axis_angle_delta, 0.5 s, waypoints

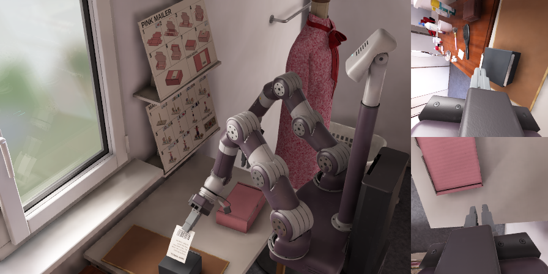R 459 -270 885, -1 17 -98, 100 10 1, 13. L 418 247 947, 16 75 -64, 3 -65 -76, 0. Base. Camera -305 1244 2151, 45 -70 -55, -84 -54 0

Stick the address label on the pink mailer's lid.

right position: 0.0 -0.1 0.0
left position: 1.6 -10.8 0.7; rotation: -0.13 0.12 -0.98 27.1; gripper: 0.0
base: 0.0 0.0 0.0
